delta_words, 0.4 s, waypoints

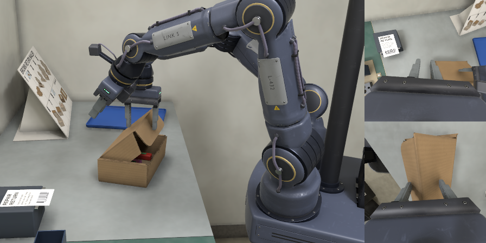R -107 478 1210, 0 100 -1, -98 0 19, 72. L -205 369 1024, -53 80 28, 29 -14 95, 26. Base. Camera 632, 1 36 93, 100 -4 0

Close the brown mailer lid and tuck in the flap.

R left 9 down 18 away 2 tipaway 0 close 1 L right 0 B500500500
